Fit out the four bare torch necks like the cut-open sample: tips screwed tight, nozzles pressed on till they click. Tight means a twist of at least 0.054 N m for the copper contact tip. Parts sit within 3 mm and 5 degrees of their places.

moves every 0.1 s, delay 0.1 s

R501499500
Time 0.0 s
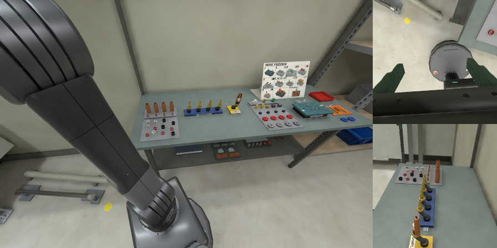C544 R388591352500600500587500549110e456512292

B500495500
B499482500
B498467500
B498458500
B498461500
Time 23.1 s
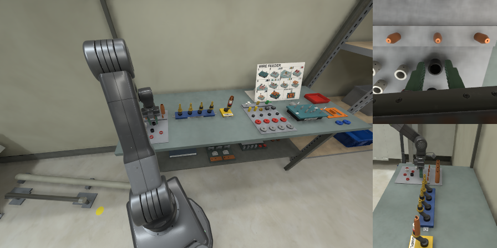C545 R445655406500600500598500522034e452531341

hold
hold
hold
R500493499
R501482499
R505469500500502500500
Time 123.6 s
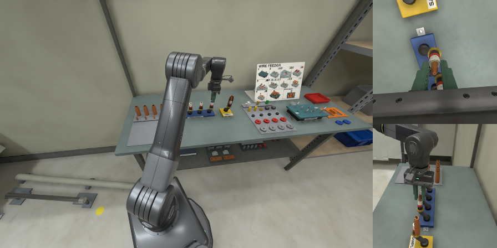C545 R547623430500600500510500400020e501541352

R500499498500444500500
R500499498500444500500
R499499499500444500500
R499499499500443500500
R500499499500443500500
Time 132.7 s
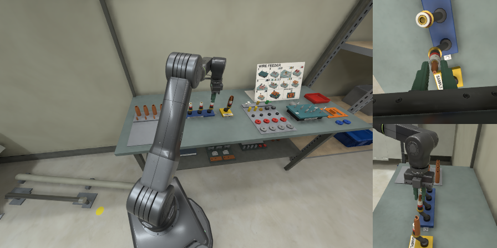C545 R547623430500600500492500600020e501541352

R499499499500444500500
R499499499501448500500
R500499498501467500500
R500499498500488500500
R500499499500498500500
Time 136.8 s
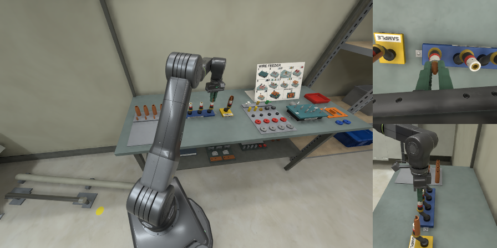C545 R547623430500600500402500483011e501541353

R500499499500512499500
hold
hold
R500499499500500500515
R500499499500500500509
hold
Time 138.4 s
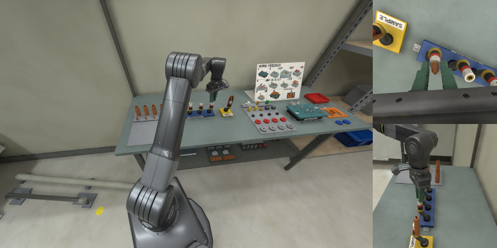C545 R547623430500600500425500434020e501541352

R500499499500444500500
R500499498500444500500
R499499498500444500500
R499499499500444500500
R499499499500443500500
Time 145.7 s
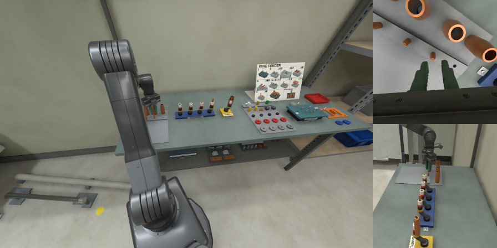C545 R445642419500600499570500572022e454531343

R499504498501490501500
R500500499501498500500
hold
hold
hold
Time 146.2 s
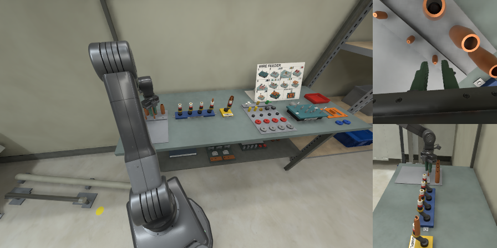C545 R445644419500600500558500581022e453532344

hold
R501499500
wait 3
R500509499
R500519499
R500521499
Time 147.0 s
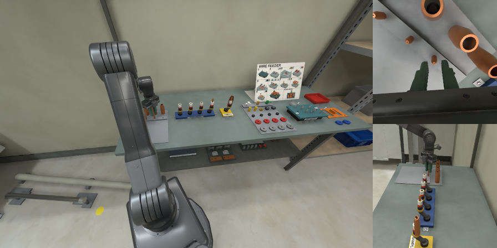C544 R445646420500600500558500581022e453533345

R500514499
R500506498
R500502498
R500500499
hold
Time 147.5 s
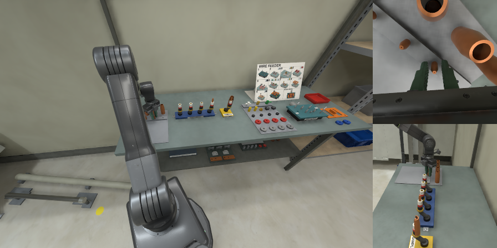C545 R445653419500600500558500581022e452535347

R500499499500500500478
R500499499
hold
hold
hold
hold
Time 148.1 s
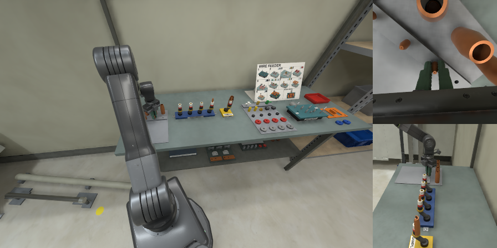C545 R445653419500600500558500581011e452536347

R500497499
R500486499
R501473499500499500500
R507460500500493500500
R516453501500487500500
R528454502500483500500
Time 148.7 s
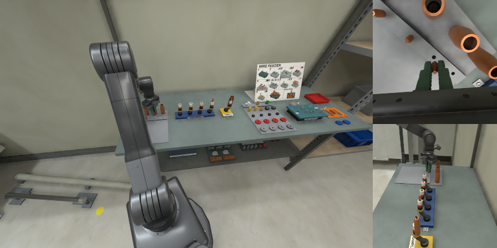C545 R446643419500600500555500583011e454532343

R538460502500480500500
R545468503500475500500
R549475504500471500500
R551480505500468500500
R553484504500468499500
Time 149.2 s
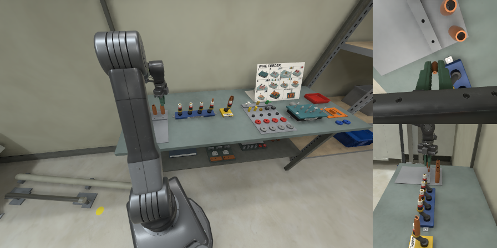C544 R466623422499600500517500599011e465526337

R554487504500468499500
R554489504500468499500
R555492504500467500500
R555494504500467500500
R555497504501468500500
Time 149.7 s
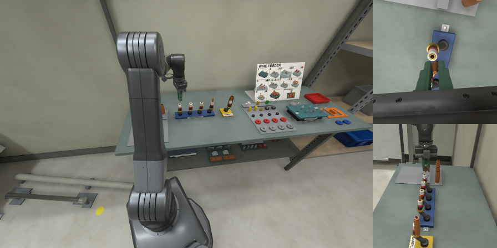C545 R495617424500600499458500591011e476527339

R554499503501469499500
R552501503500473499500
R546503503500478499500
R534507502500482500500
R520507501501484500500
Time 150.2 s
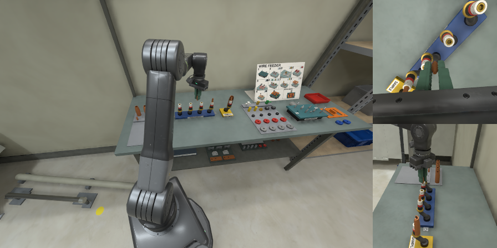C545 R523617427500600500418500558011e488532345

R509504500501490500500
hold
hold
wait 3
R499499498
R498499498
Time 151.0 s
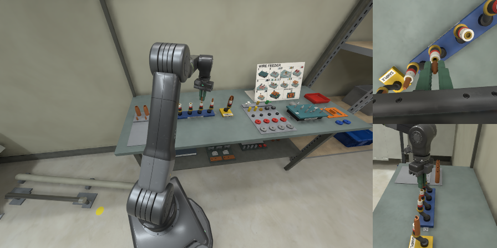C545 R528619428500600500411500545011e491534347

hold
hold
hold
R500503498
R499507498
R499508498
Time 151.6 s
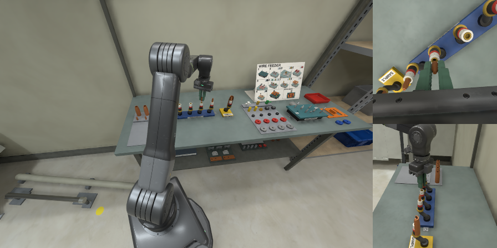C545 R528620427500600500411500545011e491534347

R499505499500504500500
R499503499500523500500
R499501499500544500500
R499501499500554500500
R499501498500556500500
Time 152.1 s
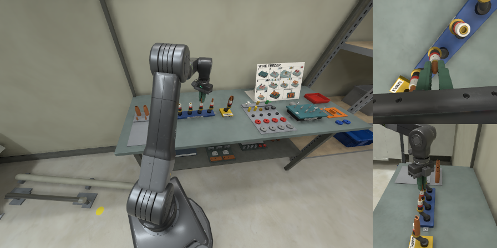C544 R528622428500600500430500571011e491534348

R499501498500557500500
R499501498500557500500
R499501498500557500500
R499500498500557500500
R499500498500557500500
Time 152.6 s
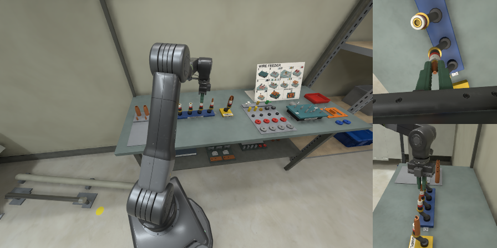C545 R528622427500600500525500597011e491534347

R499500498500557500500
R499500498500557500500
R499500498500557500500
R498500498500557500500
R498500498500556500500
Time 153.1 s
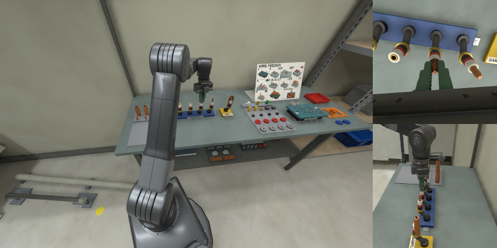C545 R528622427500600500596500526011e491534347

R498500498500556501500
R499500498500557501500
R499500498500557500500
R498500498500557500500
R498500498500556500500
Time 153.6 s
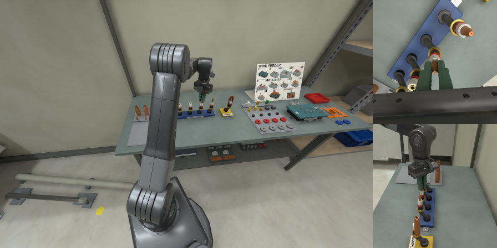C545 R528622427500600500572500430011e491534347

R498500498500556500500
R498500498500556500500
R498500499500557500500
R498500499500557500500
R498500499500556500500
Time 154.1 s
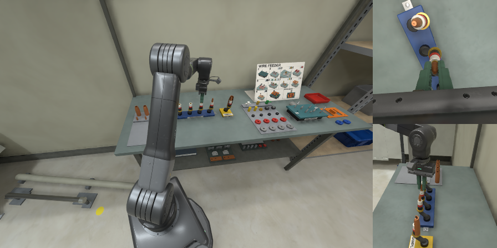C545 R528623427500600500476500403011e491534348

R499500499500556500500
R499500499501557500500
R499500499501557500500
R498500499500552500500
R498500499500533500500
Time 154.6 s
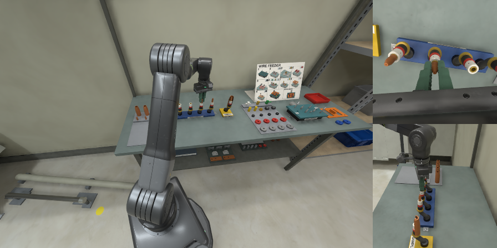C545 R528623428500600500404500472011e491534348

hold
R498500499500502500500
hold
hold
R499500499500500500515
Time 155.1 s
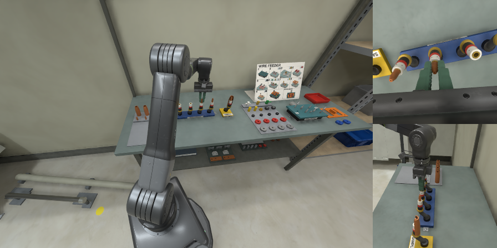C545 R528623428500600500400500502011e491534348

R499500499500500500509
hold
hold
hold
hold
R499498498500495500500
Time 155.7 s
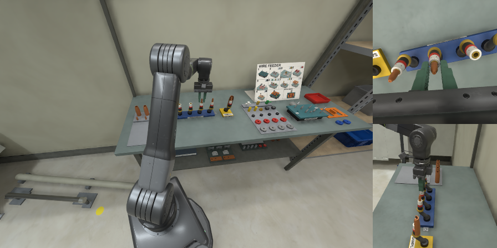C545 R528623428500600500400500502020e491534348

R499498498500476500500
R499499498500456500500
R500499499500446500500
R500499499500444500500
R500499499500444501500
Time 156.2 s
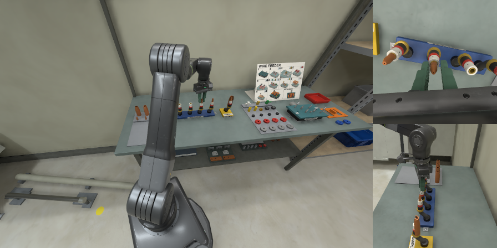C545 R528623427500600500413500450020e491534348

R500499498500444501500
R500499498500443500500
R499499499501443500500
R499499499500444500500
R500499499500444500500
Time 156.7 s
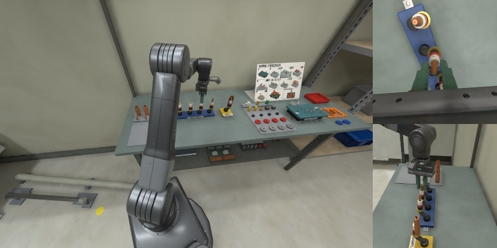C545 R528623427500600500500500400020e491534347

R500499499500444500500
R500499498500444500500
R499499498500444500500
R499499499500443500500
R500499499500443500500
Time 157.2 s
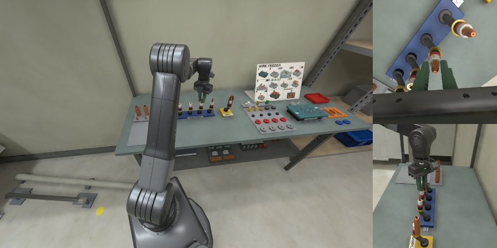C545 R528623427500600500586500449020e491534348

R500499499500444500500
R500498498500444500500
R499499498500444500500
R499499498500444500500
R499499499500444500500
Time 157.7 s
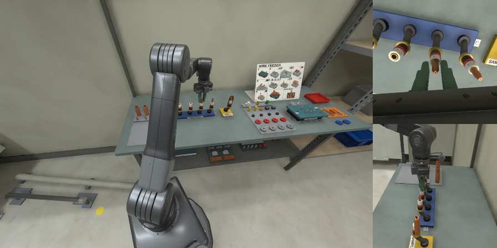C545 R528623427500600500588500548020e491534348

R500499499500443500500
R500499499501443500500
R500499499501444500500
R500498498500444500500
R500499499500444500500
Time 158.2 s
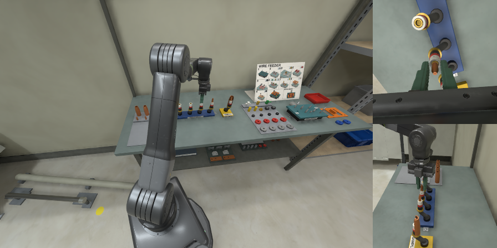C545 R528623427500600500502500600020e491534347

R499499499500444500500
R499499499500444500500
R499499498500447500500
R500499498501466500500
hold
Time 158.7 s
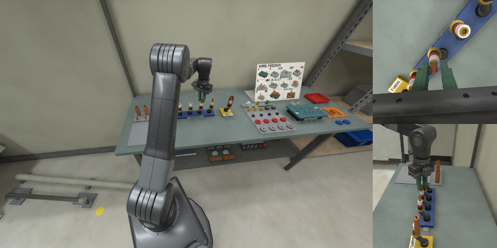C545 R528623427500600499416500554020e491534348

hold
hold
R500499499500500500480
hold
hold
hold
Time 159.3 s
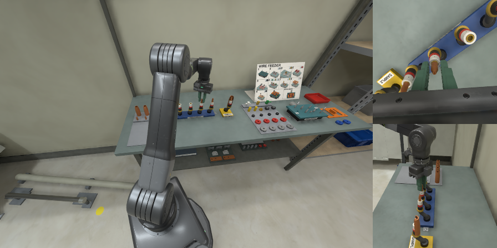C545 R528623427500600500410500545015e491534347

R499499499500504500500
R499499499500523500500
R499499499500544500500
R499499499500554500500
R499499499500556500500
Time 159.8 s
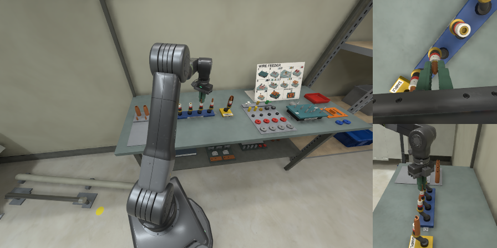C545 R528623427500600500430500571010e491534347

R499499499500556500500
R499499499500556500500
R499499499500557500500
R499499499500557500500
R499499498500556500500
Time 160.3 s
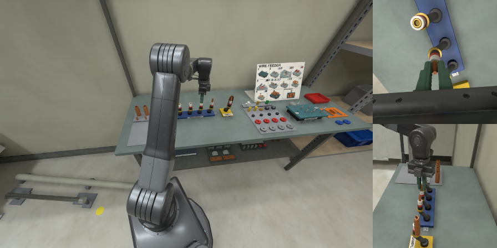C545 R528623427500600500526500597010e491534348

R499499498500556500500
R499499498500556500500
R499499498500556500500
R499499498500557500500
R499499498500557500500
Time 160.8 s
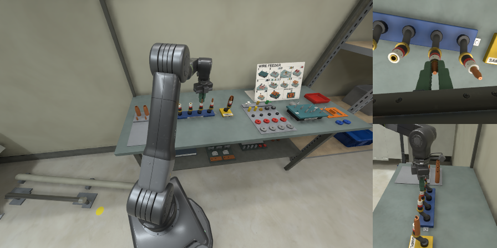C545 R528623427500600500596500527010e491534347

R499499498500556500500
R498499498500556500500
R498499498500556500500
R498499498500556500500
R498499498500556500500
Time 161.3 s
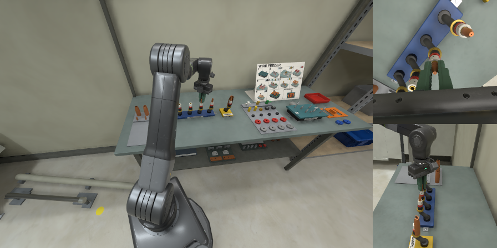C545 R528623427500600500572500430010e491534348

R498499498500557500500
R498499498500557500500
R498499498500556500500
R498499499500556500500
R498499499500556500500
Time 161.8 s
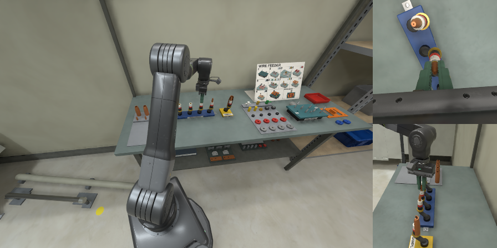C545 R528623427500600500476500403010e491534347

R498499499500556500500
R498499499500557500500
R498499499501557500500
R498499499501552500500
R498499499500533500500
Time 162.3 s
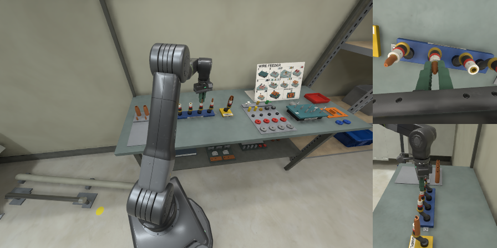C545 R528623427500600500404500472011e491534348

hold
hold
hold
R499499499500500500514
R499499499500500500509
hold
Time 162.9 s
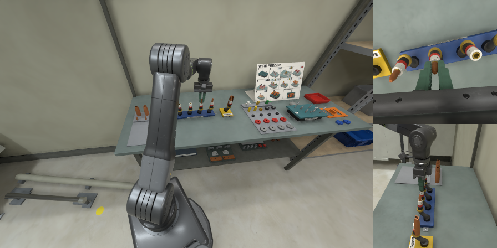C545 R528623427500600500400500502011e491534348

hold
hold
hold
R500499498501487500500
R499499498500465501500
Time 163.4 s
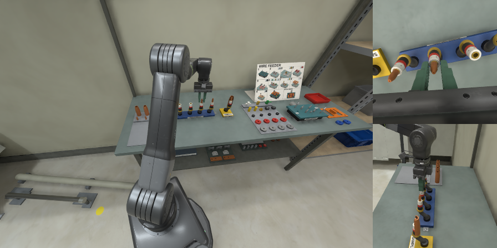C545 R528623427500600500400500501020e491534348

R499499499500450500500
R500499499500444500500
R500499498500443500500
R500499499500444500500
R499499499500444500500
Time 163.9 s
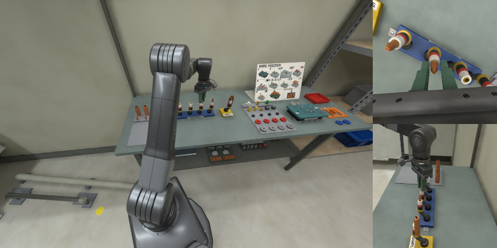C545 R528623427500600500433500425020e491534348

R499499499500444500500
R500499498500444500500
R500499498500444500500
R500499499500443500500
R499499499500443500500
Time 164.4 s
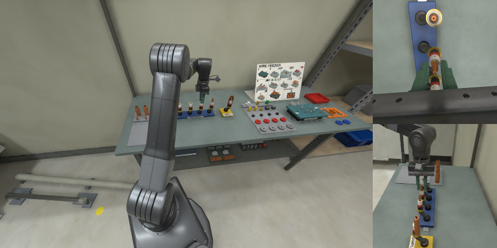C545 R528623427500600500530500405020e491534347

R499499499500444500500
R500499499500444500500
R500499499500444500500
R500499498500444500500
R499498498500444500500
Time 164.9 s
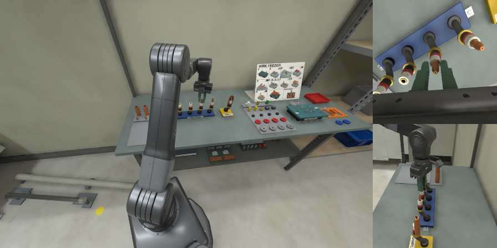C545 R528623428500600500598500478020e491534348

R500498499500444500500
R500499499500443500500
R500500498500443500500
R499499498500444500500
R499499499500444500500
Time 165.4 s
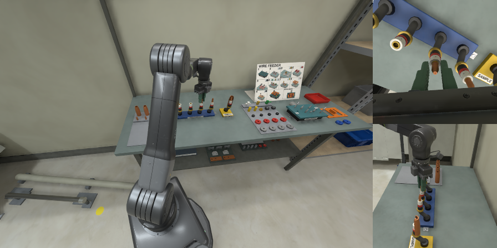C545 R528623427500600500568500573020e491534348

R499499499500444500500
R500499499500444500500
R500499498501444500500
R500499498501443500500
R500499499500443500500
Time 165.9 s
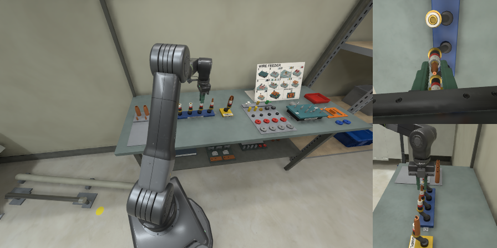C545 R528623427500600500472500596020e491534348

R499499499500444500500
R499499499500456500500
R500498498501478500500
R500499499
R500499499500500500500
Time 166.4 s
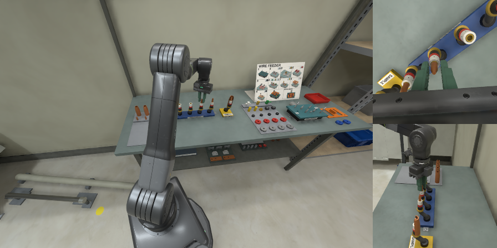C545 R528623427500600500411500545020e491534347

R499499499
hold
R499499498500500500480
hold
hold
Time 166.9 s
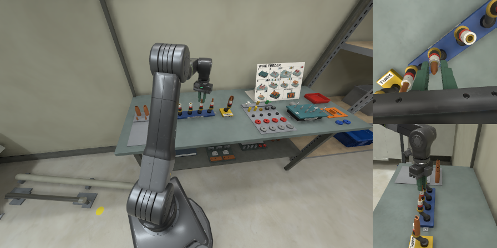C545 R528623427500600500410500544020e491534348

R500499499
hold
hold
R499499499501513500500
R499499499501535500500
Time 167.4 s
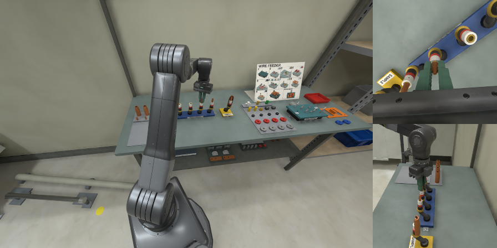C545 R528623427500600500411500546011e491534348

R499499499500550500500
R499499499500555500500
R499499499500556500500
R499499499500557500500
R499499499500557500500
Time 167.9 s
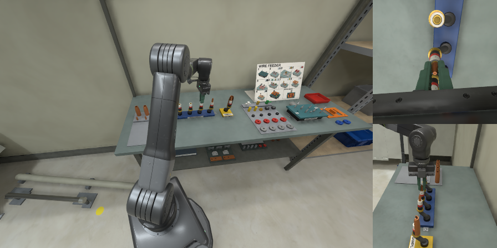C545 R528623427500600500484500599010e491534348

R499499499500556500500
R499499498500556500500
R499499498500556500500
R499499498500556500500
R499499498500557500500
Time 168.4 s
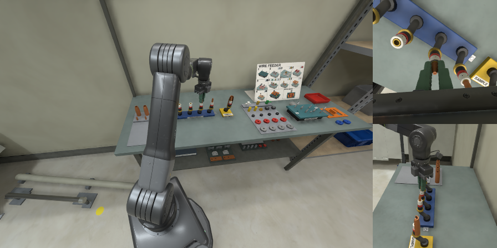C545 R528623427500600500577500563010e491534347

R499499498500557500500
R499499498500556500500
R499499498500556500500
R499499498500556500500
R498499498500556500500
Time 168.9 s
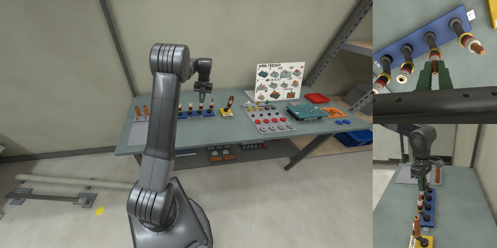C545 R528623428500600500594500465010e491534348

R498499498500556500500
R498499498500557500500
R498499498500557500500
R498499498500556500500
R498499498500556500500
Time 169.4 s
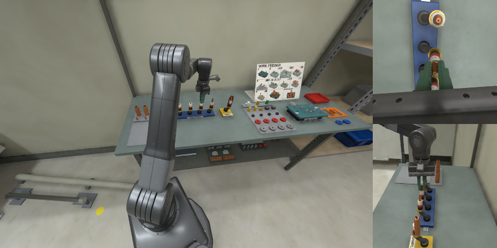C545 R528623427500600500517500401010e491534348

R498499498500556500500
R498499499500556500500
R498499499500556500500
R498499499500557500500
R498499499501557500500
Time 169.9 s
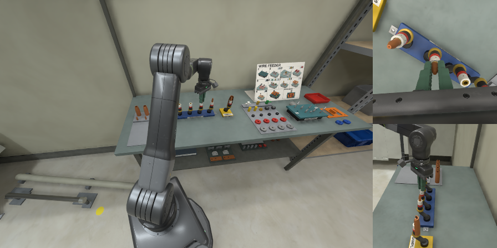C545 R528623427500600500424500435010e491534348

R498499499501556500500
R498499499500543500500
R498499499500522500500
hold
hold
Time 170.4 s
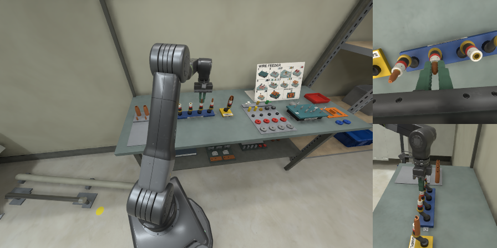C545 R528623427500600500400500502010e491534348

hold
R498499499501499500515
R498499499501499500510
hold
hold
hold
